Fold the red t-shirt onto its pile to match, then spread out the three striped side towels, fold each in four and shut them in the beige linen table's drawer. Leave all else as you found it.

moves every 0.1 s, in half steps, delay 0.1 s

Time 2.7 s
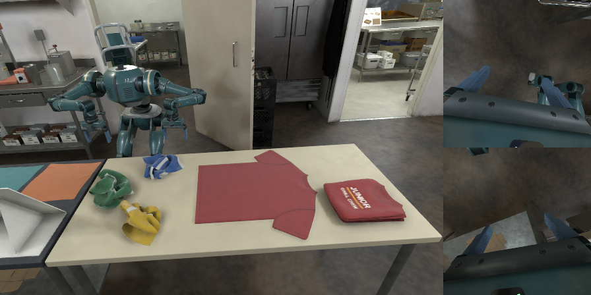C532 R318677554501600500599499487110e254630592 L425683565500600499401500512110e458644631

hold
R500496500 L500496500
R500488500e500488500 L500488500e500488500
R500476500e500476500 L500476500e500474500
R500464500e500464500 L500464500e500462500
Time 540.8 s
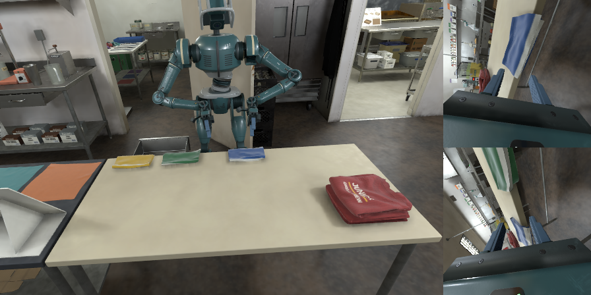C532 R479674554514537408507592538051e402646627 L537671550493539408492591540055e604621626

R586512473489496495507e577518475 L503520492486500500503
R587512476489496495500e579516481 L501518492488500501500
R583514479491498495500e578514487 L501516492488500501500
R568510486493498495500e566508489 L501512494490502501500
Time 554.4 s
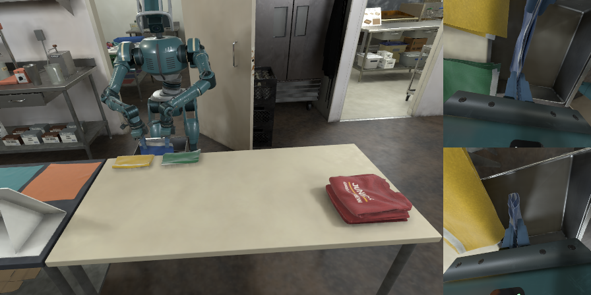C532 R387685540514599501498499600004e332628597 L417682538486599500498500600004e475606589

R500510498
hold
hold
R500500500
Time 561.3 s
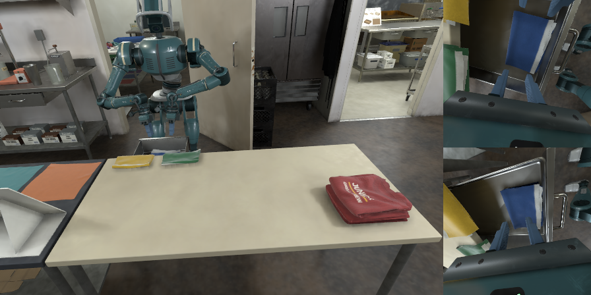C532 R390678569514595473499528596040e314639614 L421676568487595472496528596041e498603597

R542482481470502497504 L542484483470498499503e536488520
R545482479466502496500 L545486479468498498500
R543486479466502498503 L543486477468498498503
R541490478468502498500 L543490479468496498500
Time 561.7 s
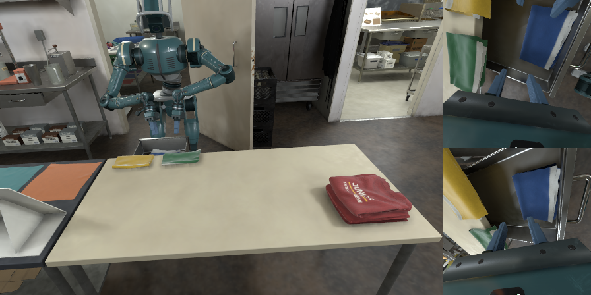C532 R399675564515586450501550587047e320641613 L431672564489586450495550587047e506602602

R541492476468502498500 L541492476466496498503
R539494474466502498500 L539496476466498498500
R539496474466502496505 L537498476466498500500
R535500474466502496500 L537500474466498500500
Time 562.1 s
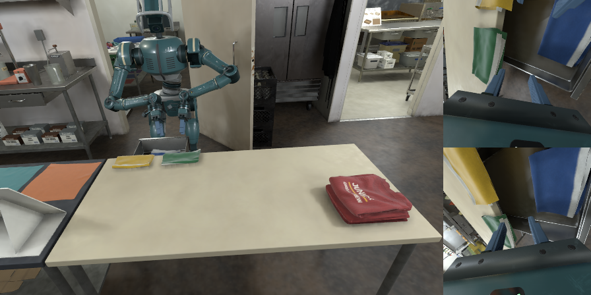C532 R408674559515571431504569572052e326644614 L439672559490571430493570571050e512605609

R533502471466502498503 L535502472468498500505
R534506470468502498500 L535506472468498500500
R534510470468502496500 L533510471466498500500
R530514469466502496500 L534512470466498498500
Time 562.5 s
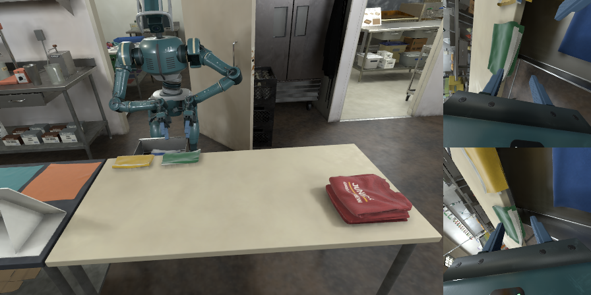C532 R415675552515551415506585553055e332646615 L447673552492551415492585552055e515610615

R530516467466502496504 L530514469466498500504e497524512
R528520465466502496500 L530518467466498500500
R526522465468500498500 L528522469468500500500
R521520470474500499500 L523520474474500499500
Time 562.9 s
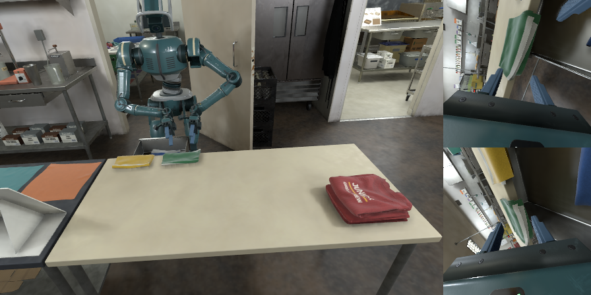C532 R420679545515531406508594533059e341648616 L452677546493532406492594533059e514616617

R514516479482500498500 L514514481480500500500
R507508489 L505506489
R502504496498500500500
R498500500
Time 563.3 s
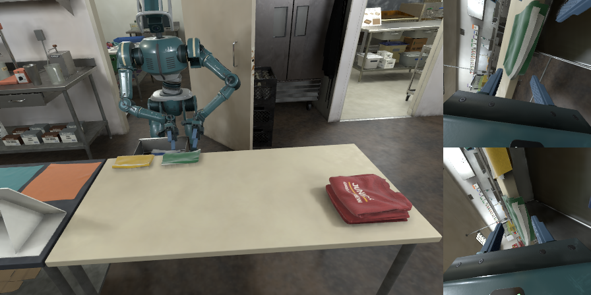C532 R422681543515523404509596525059e345648616 L454679543493524403492597524059e512619618

hold
R500500500500500500504 L502500500500498500505
R501504494 L503504494
R502508486498500500507 L502508486498500500510
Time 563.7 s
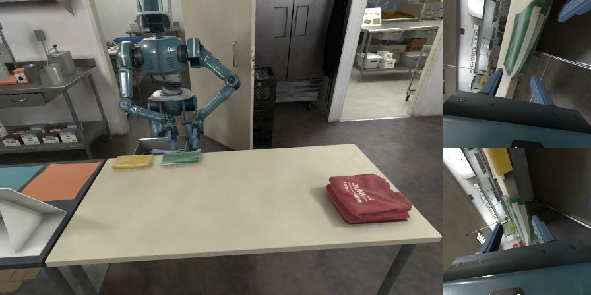C532 R422681542515523404509596525063e345648616 L454679543494523403492597524059e512619618

R505510476 L501512476
R507512469498500500500e522490484 L501514470498500500511
R506510466 L502512466
R504510464498500500500 L500512464498500500500
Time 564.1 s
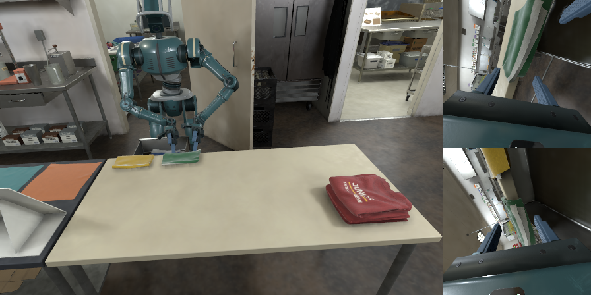C532 R423684536515522403509597523069e349646614 L455682537493522403492597523070e509621616

R506508464 L500508464
R506508464498500500500 L500508466e480502482
R506506466 L502506464498498500500
R504504468 L500506464
